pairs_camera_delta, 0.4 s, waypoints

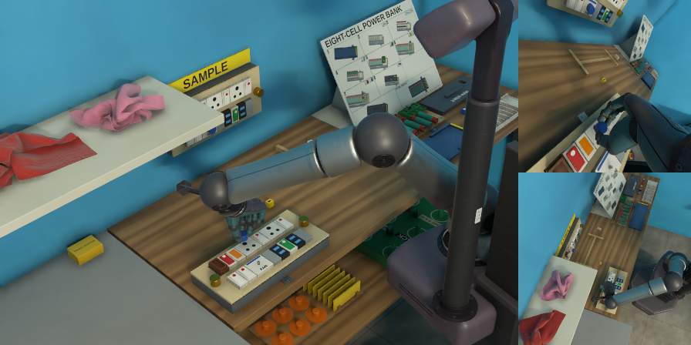R -38 140 1661, 5 81 58, 42 -55 73, 16, tips 15 30 124, 24 61 125, 6 62 124, -10 42 56, -22 42 51. Base. Camera 1148, -5 -82 -57

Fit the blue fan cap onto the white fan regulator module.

position x=+36 y=+37 z=-54 rotation rx=-0.4 ry=+5.6 rz=+3.6 grip=-15 thumb thumb_x=+2 thumb_y=+13 thumb_z=-4 index index_x=-1 index_y=-7 index_z=-2 middle middle_x=+0 middle_y=-4 middle_z=-2 ring ring_x=+0 ring_y=+0 ring_z=+0 little little_x=+0 little_y=+0 little_z=+0 | base forward=+0 left=+0 turn_left=+0.0
